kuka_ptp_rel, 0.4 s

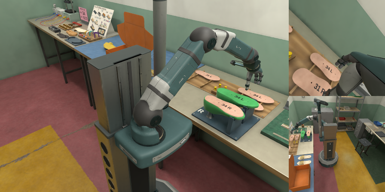R joints -82 40 80 22 -5, 142 685 123, 6 1 -100, 6 100 2, 82, tips 15 -2 124, 24 95 125, 7 95 125. Torso joints 540. Base. Camera 558 -409 748, -65 52 -55, 64 77 -4

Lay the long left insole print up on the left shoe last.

PTP_REL {A1 -0.65, A2 15.59, A3 -20.50, A4 5.12, A5 0.23}
GRIP(81.4)
